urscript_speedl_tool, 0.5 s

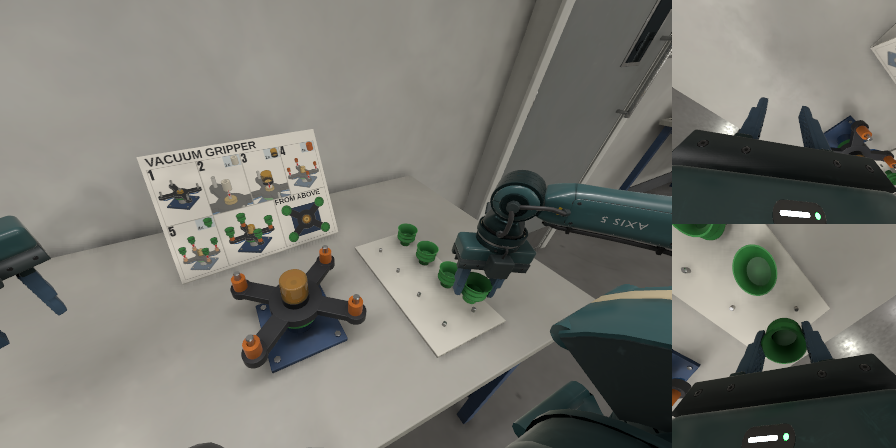R 267 407 332, 0 100 0, 99 0 -11, 48. L -383 291 189, 0 100 0, 58 0 81, 44. Base. Camera 494, 0 60 80, 100 0 0

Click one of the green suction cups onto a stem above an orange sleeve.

speedl(in_tool([-0.060, -0.181, -0.127, 0.00, 0.00, 0.00]), a=5) # right
rq_move(168) # right
speedl(in_tool([0.000, 0.000, 0.000, 0.00, 0.00, 0.00]), a=5) # left
rq_move(152) # left
set_base([0.000, 0.000, 0.000])
